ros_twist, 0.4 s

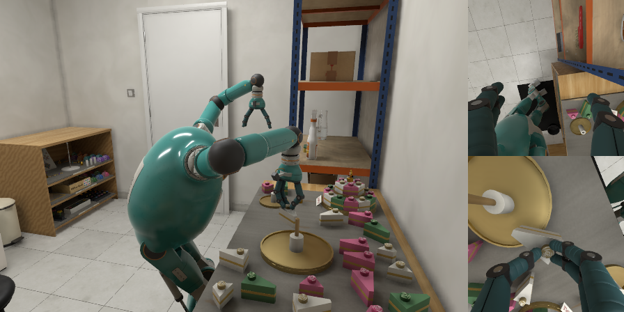R 339 -360 123, 1 0 -100, -56 83 0, 11, tips 0 -15 145, 12 13 146, -12 13 146. L 394 316 295, 0 1 -100, 80 -60 0, 126, tips 0 75 145, 12 -74 147, -12 -74 147. Base. Camera -10 -1277 541, 17 95 -25, 98 -17 -1

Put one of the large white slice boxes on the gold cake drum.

right_twist: {linear: {x: -0.045, y: -0.072, z: -0.046}, angular: {x: 0.02, y: -0.01, z: 0.06}}
right_gripper: {position: 0.000}
right_thumb: {thumb_x: 0.000, thumb_y: 0.000, thumb_z: 0.000}
right_index: {index_x: 0.000, index_y: 0.000, index_z: 0.000}
right_middle: {middle_x: 0.000, middle_y: 0.000, middle_z: 0.000}
left_twist: {linear: {x: 0.000, y: 0.000, z: 0.000}, angular: {x: 0.00, y: 0.00, z: 0.00}}
left_gripper: {position: 0.126}
left_thumb: {thumb_x: 0.000, thumb_y: 0.000, thumb_z: 0.000}
left_index: {index_x: 0.000, index_y: 0.000, index_z: 0.000}
left_middle: {middle_x: 0.000, middle_y: 0.000, middle_z: 0.000}
cmd_vel: {linear: {x: 0.000, y: 0.000}, angular: {z: 0.000}}
